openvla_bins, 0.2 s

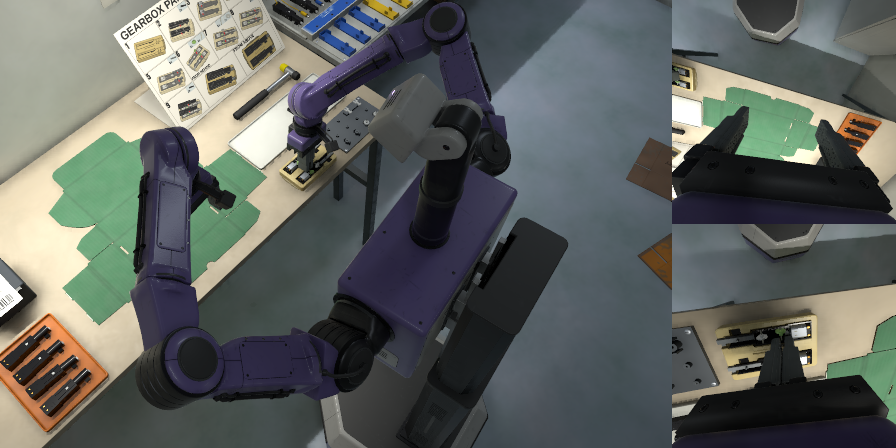R -77 -152 1507, -7 60 79, -60 61 -52, 6. L -258 -4 1104, 0 50 86, -57 71 -41, 94. Base. Camera 1260, 0 -50 -86

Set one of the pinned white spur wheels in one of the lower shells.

128 128 128 128 128 128 21 128 128 128 128 128 128 255 128 128 128
